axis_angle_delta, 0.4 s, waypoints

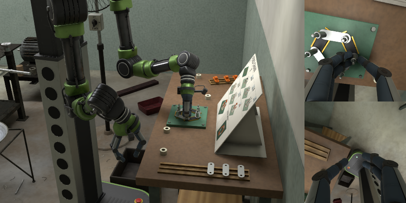R 360 -386 97, 0 0 -100, -77 -64 0, 33, tips 0 -26 145, 12 24 146, -12 24 146. L 443 47 42, 0 0 -100, 24 -97 0, 11, tips 0 14 146, 12 -16 147, -12 -13 147. Base. Camera 825 -1350 820, -32 84 -44, 94 35 -3

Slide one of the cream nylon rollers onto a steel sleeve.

right position: 0.0 0.0 0.0; gripper: 3.2; thumb: 0.0 0.1 0.0; index: 0.0 0.0 0.0; middle: 0.0 0.0 0.0
left position: 0.1 0.5 4.4; rotation: 0.04 0.07 1.00 1.5; gripper: 1.6; thumb: 0.0 0.3 0.0; index: 0.0 0.0 -0.1; middle: 0.0 -0.3 0.0
base: 0.0 0.0 0.0
